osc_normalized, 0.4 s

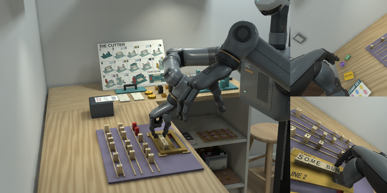R 496 -95 862, 2 2 -100, 95 -31 1, 8, tips 17 30 124, 25 63 125, 6 44 67, -13 41 59. L 504 336 1111, 0 0 -100, -100 0 0, 96, tips 17 13 122, 29 -106 123, 6 -107 125, -18 -107 121. Camera 875 1169 1449, -24 -92 -31, -96 26 -4

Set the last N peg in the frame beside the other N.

[0.000, 0.005, 0.008, 0.000, 0.000, 0.000, 0.72, 0.000, -0.025, 0.000, 0.002, 0.019, -0.001, 0.000, -0.003, 0.041, 0.000, -0.009, 0.041, -0.001, 0.006, -0.001, 0.000, 0.000, 0.000, -1.00, 0.000, 0.000, 0.000, 0.000, 0.000, 0.000, 0.000, 0.000, 0.000, 0.000, 0.000, 0.000]
